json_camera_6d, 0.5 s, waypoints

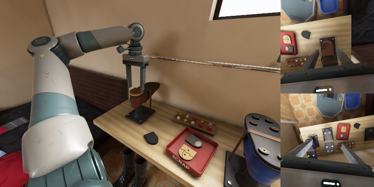R 361 -57 204, 0 90 44, -59 -36 73, 128. L -24 -36 616, 0 90 44, -81 -26 53, 74. Base. Head 54 26. Camera 1210, 0 -90 -44
{"right": {"position": [0.361, -0.057, 0.204], "rotation": [-0.808, 0.259, -0.529, -0.589, -0.355, 0.726], "gripper": 0.128}, "left": {"position": [-0.024, -0.036, 0.616], "rotation": [-0.589, 0.355, -0.726, -0.808, -0.256, 0.530], "gripper": 0.074}, "base": [0.000, 0.000, 0.000], "head": [0.941, 0.455]}

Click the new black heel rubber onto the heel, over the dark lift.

{"right": {"position": [0.361, -0.057, 0.204], "rotation": [-0.808, 0.260, -0.528, -0.589, -0.355, 0.726], "gripper": 0.128}, "left": {"position": [-0.019, -0.048, 0.568], "rotation": [-0.299, 0.406, -0.863, -0.954, -0.130, 0.270], "gripper": 0.074}, "base": [0.000, 0.000, 0.000], "head": [0.941, 0.454]}
